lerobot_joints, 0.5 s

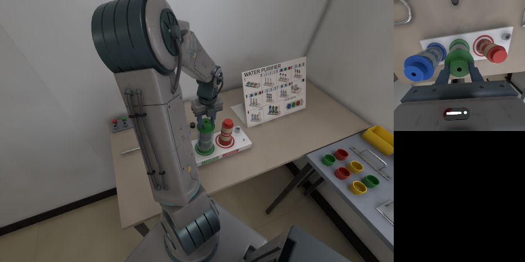R joints 17 20 -50 122 21 46 133, 260 -345 1062, 1 0 -100, -54 -84 0, 44. Torso joints 601. Base. Head -52 49. Camera -29 88 1609, 40 -52 -75, -79 -61 0
{"j1.pos": 17.2, "j2.pos": 19.7, "j3.pos": -49.6, "j4.pos": 122.3, "j5.pos": 21.0, "j6.pos": 46.3, "j7.pos": 132.8, "grip.pos": 40, "t1.pos": 601.0, "forward.pos": 0.0, "left.pos": 0.0, "turn_left.pos": 0.0, "pan.pos": -52.1, "tilt.pos": 49.0}

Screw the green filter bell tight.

{"j1.pos": 17.2, "j2.pos": 19.6, "j3.pos": -49.5, "j4.pos": 122.2, "j5.pos": 20.9, "j6.pos": 46.4, "j7.pos": 132.8, "grip.pos": 54, "t1.pos": 601.1, "forward.pos": 0.0, "left.pos": 0.0, "turn_left.pos": 0.0, "pan.pos": -52.0, "tilt.pos": 49.0}
